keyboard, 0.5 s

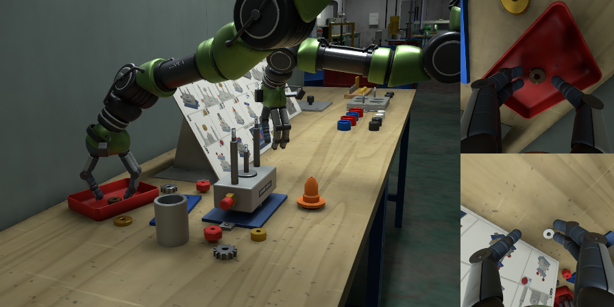R 102 283 1154, 1 100 -1, 33 -1 -94, 51, tips 0 -35 145, 12 33 147, -12 33 147. L -258 336 937, 1 100 0, -100 1 -3, 44, tips 0 32 145, 12 -29 147, -12 -29 147. Base. Camera 365, -1 26 96, 100 3 0

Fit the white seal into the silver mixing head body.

R> a23 f37 s30 L> r57 q16 z7
